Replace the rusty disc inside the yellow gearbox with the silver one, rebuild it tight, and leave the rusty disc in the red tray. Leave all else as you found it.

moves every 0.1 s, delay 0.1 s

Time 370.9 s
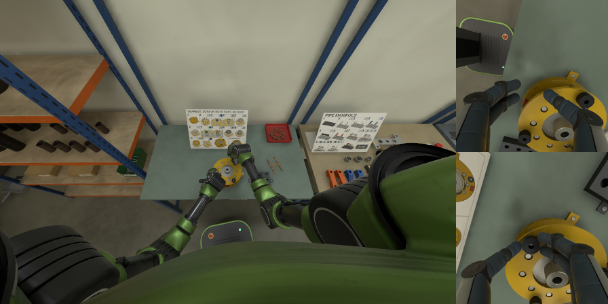C560 R511731366500600500552500415030t500474644i512520646m488521646e547655271 L482728324500600500475500597034t500526645i512475647m488474646e444657233 E489560

R500499499500492500500t500501501
R500499499500476500500i500502501
R500498499500459500500
R500497500500444500500
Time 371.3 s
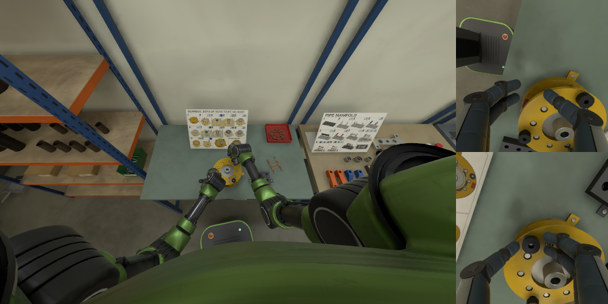C560 R511731366500600500559500419035t500473645i512525646m488525646e547655271 L482728324500600500475500597034t500526645i512475647m488474646e444657233 E489560

R500496501500434500500
R499496502500427501500
R499497501500424502500
R498497501500423502500
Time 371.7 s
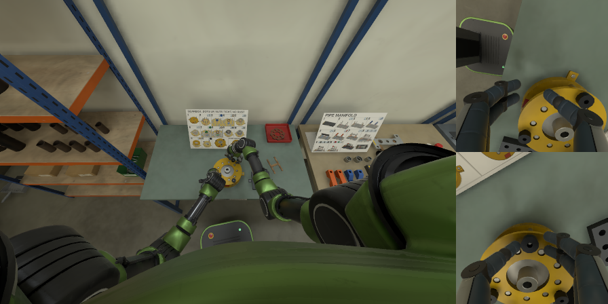C560 R512731366502600500599498484035t500474645i512526647m488525646e546652283 L482728324500600500475500597034t500526645i512475647m488474646e444657233 E489560

R499498500499423501500
R499498500499423501500
R499498499499423500500
R500497498499423500500
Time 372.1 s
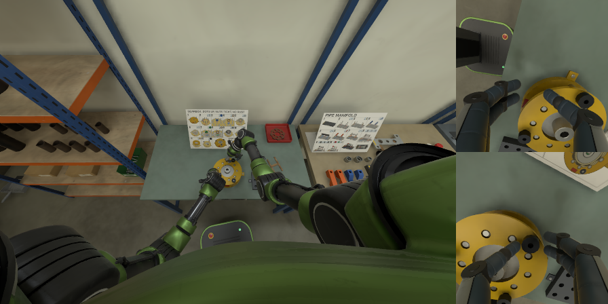C560 R511731366500600501583499556035t500474645i512526647m488525646e544646295 L482728324500600500475500597034t500526645i512475647m488474646e444657233 E489560

R500497498499423499500
R500498498499422499500
R499498498499422498500
R500498497499422498500
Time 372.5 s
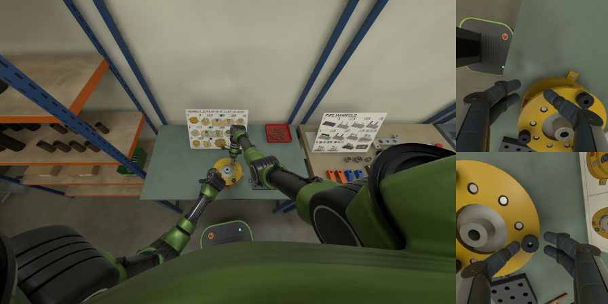C560 R511731366499600502512498599035t500474645i512526647m488525646e537638307 L482728323500600500475500597034t500526645i512475647m488474646e444657233 E489560

R500498497500423498500
R500498498500423498500
R500499498501422498500
R501499498501422498500
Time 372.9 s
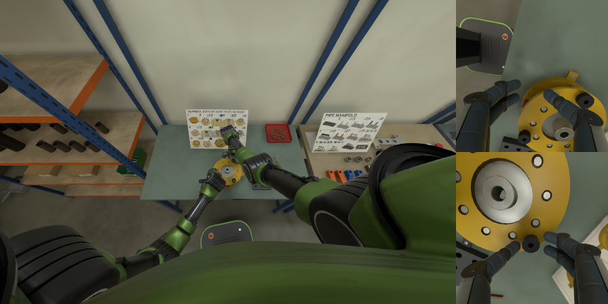C560 R511730366498600500433498574035t500474645i512526647m488525646e531637306 L482728323500600500475500597034t500526645i512475647m488474646e444657233 E489560

R501500498501422498500
R502501499501423498500
R502502499502423498500t500502500i500498500m500499501
R502501499502437499500t500505500i500494500m500496501
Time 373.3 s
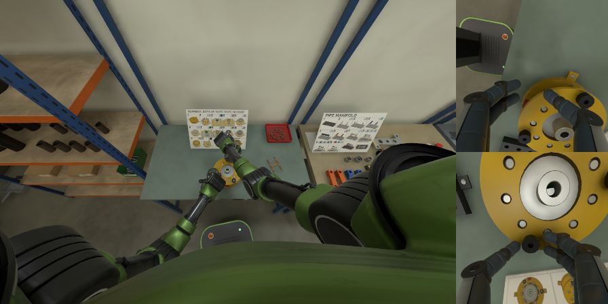C560 R511731366498600499401498487035t500474645i512526647m488525646e533647290 L482728323500600500475500597034t500526645i512475647m488474646e444657233 E489560

R501500499502456499500m500496500
R501499500502476499500t500505500i500494500m500494500
Rt500505500i500494500m500494500
Rt500499500i500494500m500495500
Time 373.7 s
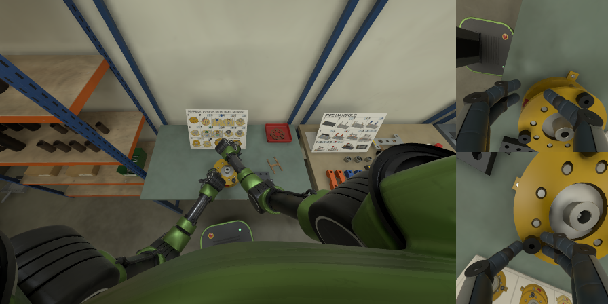C560 R511731366500600499418499443026t500478646i512520647m488521647e536650284 L482728324500600500475500597034t500526645i512475647m488474646e444657233 E489560

Rt500499500i500494500m500494500
Rt500504499i500497499m500497499
Rt500519493i500487495m500487495
R500499500500507500500t500531485i500478489m500478490
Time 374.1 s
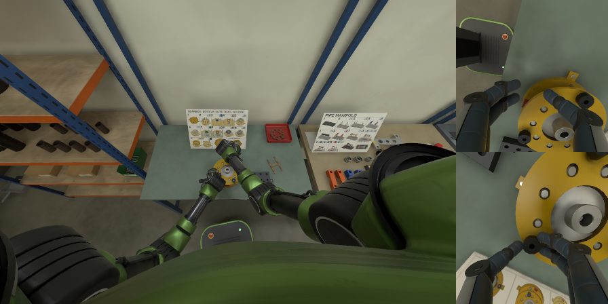C560 R511731366500600500420500441021t500478646i512516647m488517647e537651283 L482728324500600500475500597034t500526645i512475647m488474646e444657233 E489560

R500499500500529501500t500536479i500472485m500473486
R499499499500552501500t500534480i500473486
R499498500500568500500m500473486
R499498500500575499500t500533481
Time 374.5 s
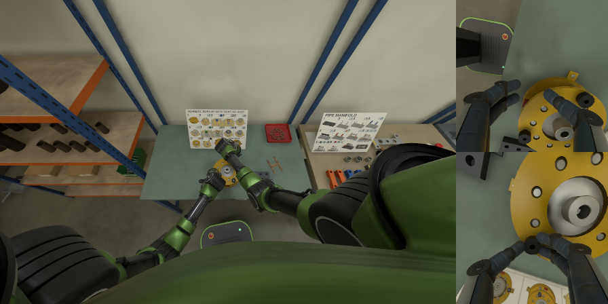C560 R511732366499600500404499471016t500482644i512515646m488516646e533647290 L482728324500600500475500597034t500526645i512475647m488474646e443657233 E489560

R499498500500578499500
R499498500499579499500
R500498501499579499500
R500497501499579500500
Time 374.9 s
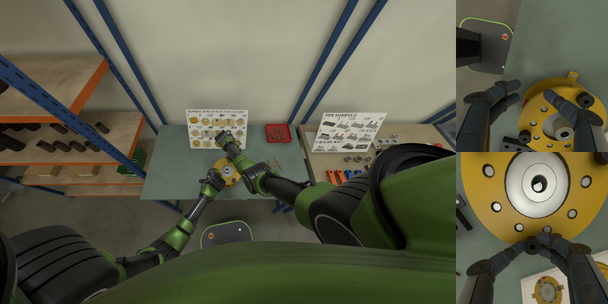C560 R511732366499600501410499544016t500482644i512515646m488515646e530640302 L482728324500600500475500597034t500526645i512475647m488474646e444657233 E489560

R501497501499579500500
R501498501499579500500
R501498501499579500500
R501498500499579501500
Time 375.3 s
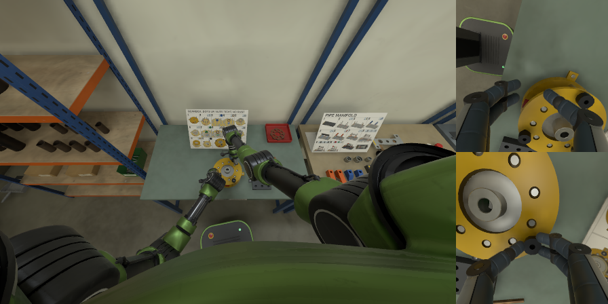C560 R511732366500600501475499597016t500481644i512515646m488515646e533635310 L482728324500600500475500597034t500526645i512475647m488474646e444657233 E489560

R502498500499580501500
R502498500500580501500
R502498500500580501500
R502498499500578502500
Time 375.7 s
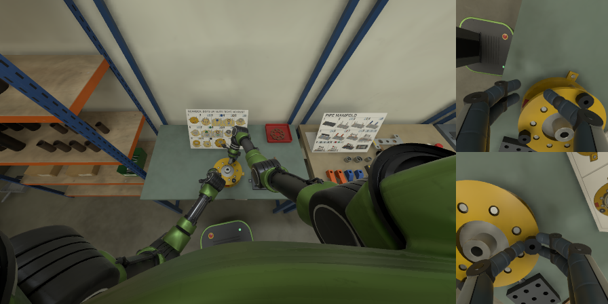C560 R511732366501600501567498574017t500481644i512514646m488515646e542645299 L482728324500600500475500597034t500526645i512475647m488474646e444657233 E489560

R502498499500572502500
R502498499500564502500
R501498499500553501500
R501497499501540501500
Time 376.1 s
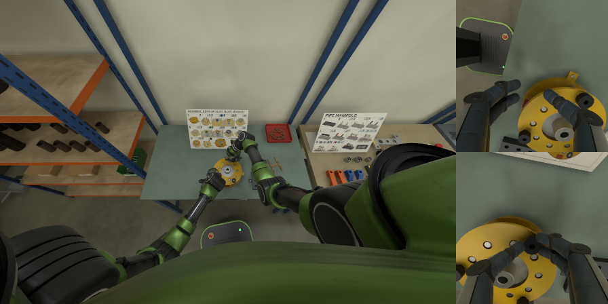C560 R511732366501600500600499507016t500481644i512515646m488515646e546651285 L482728324500600500475500597034t500526645i512475647m488474646e444657233 E489560

R501498498501525501500
Ri500477488
Ri500479489m500471486
hold
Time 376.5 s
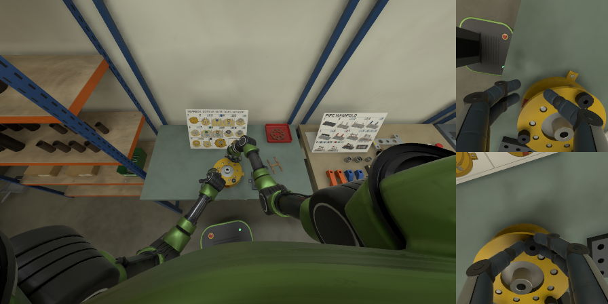C561 R511732366500600500598500481015t500482644i512511645m488517646e547652280 L482728323500600500475500597034t500526645i512475647m488474646e444657232 E489560

hold
R501498496500513500500
R501498496500523500500
R501498496500522500500
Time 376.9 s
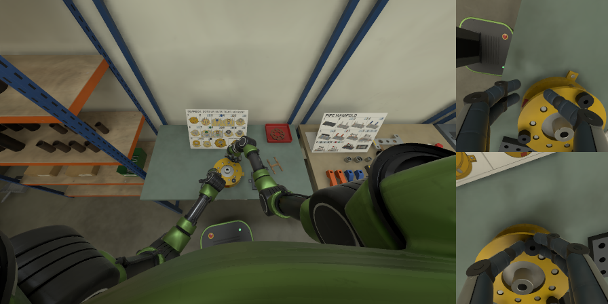C561 R511732366500600501597500474015t500482644i512511645m488517646e547653279 L482728323500600500475500597034t500526645i512475647m488474646e444657232 E489560

Ri500482491m500469485
hold
R499498494499503501500i500486492m500469484
hold
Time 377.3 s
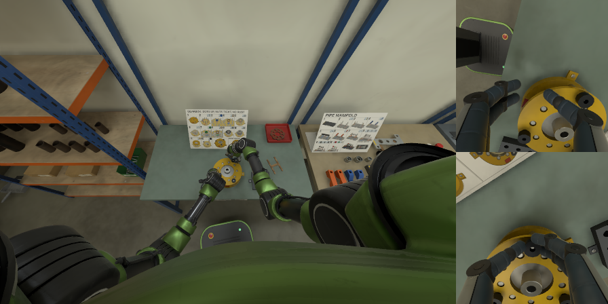C561 R511731366500600501592500460013t500482644i512507644m488518646e547653277 L482728323500600500475500597034t500526645i512475647m488474646e444657232 E489560

hold
hold
R499498494500500500500t500518493i500493497m500483494 L491497499500498500500t500509500i500491499m500492500
R499497494t500499500i500499500m500499500 L481494500500494500500t500517500i500483499m500483500
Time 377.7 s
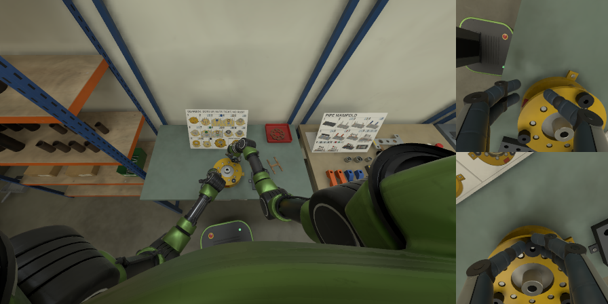C561 R511731366500600500591500459013t500482644i512507644m488518646e547653277 L482728323500600500475500597034t500526645i512475647m488474646e443657232 E489560

R499489493t500499500i500502500m500501500 L464490501500489500500t500517500i500483500
R501478493500501500500i500500499 L450487502500485500500m500489500
R512464490500504500500t500500499i500501499m500501499 L438484504500482500500
R526456487500507500500t500498500i500502500m500503500 L431482505500480500500
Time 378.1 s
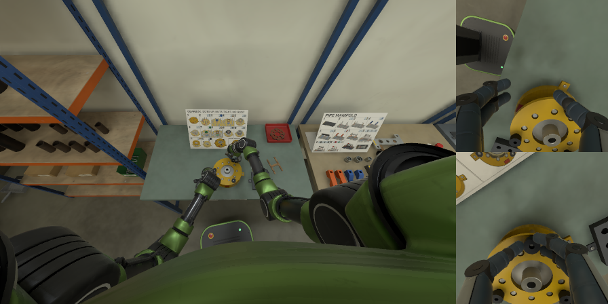C561 R511729366500600500591500459017t500480644i512510645m488519647e547654276 L473726324500600500466500594067t500543645i512459647m488459646e442657230 E489560

R545459483500511500500t500488501i500518501m500511500 L427482506500478500500
R559467479499514500500t500479501i500527502m500519500 L427482507500478501500
R568478476499516499500t500478501i500529501m500521500 L427481507500478501500
R568485476499516499500t500486501i500520501 L427481506500478501500
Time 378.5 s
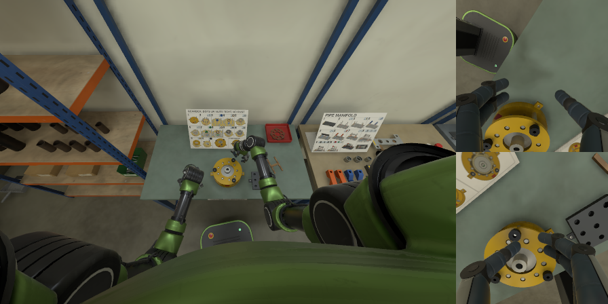C560 R523716362499600501586501450038t500470645i512522646m488528647e551656267 L451720327501600500445501584070t500544645i512457647m488458646e443656228 E489560

R557490478500513499500i500511500 L429481506500479501500
R542493483500510499500t500498500 L433483505500480501500
R525496489 L445486504500484501500
L458489503500488502500
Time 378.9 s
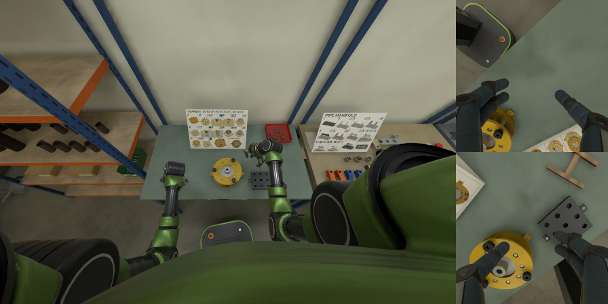C560 R542712355499600501578501437069t500457646i512542646m488542647e553657257 L428715329501600500427501568070t500544645i512457647m488458646e444657231 E489560

R505499498 L475493502500492502500
R502500499 L488496501
hold
L500499499500500500500
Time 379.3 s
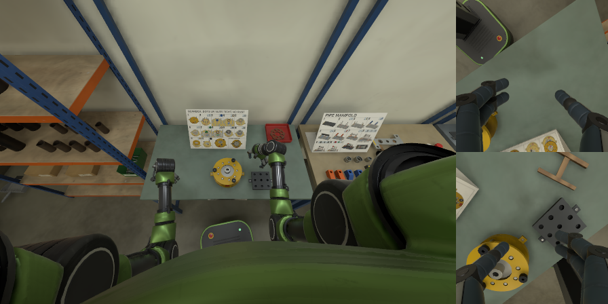C560 R545712354500600500576500435069t500456645i512542646m488543647e553657255 L417712330500600500420500560070t500544645i512457647m488458646e445657234 E489560

hold
hold
hold
hold
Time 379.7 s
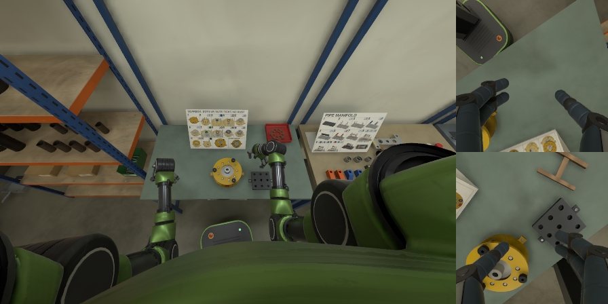C560 R545712354500600500576500435069t500456645i512542646m488543647e553657256 L417712330500600500420500560070t500544645i512457647m488458646e444657235 E489560

hold
hold
hold
hold
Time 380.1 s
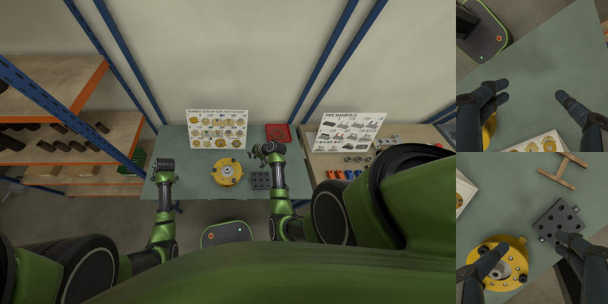C560 R545712354500600500576500435069t500456645i512542646m488543647e553657256 L417712330500600500420500560070t500544645i512457647m488458646e444657234 E489560

hold
hold
hold
hold
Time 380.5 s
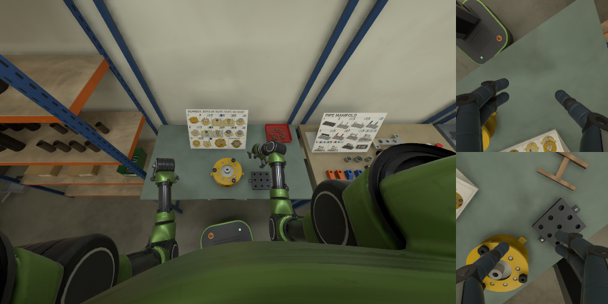C560 R545712354500600500576500435069t500456645i512542646m488543647e553657256 L417712330500600500420500560070t500544645i512457647m488458646e444657234 E489560

done
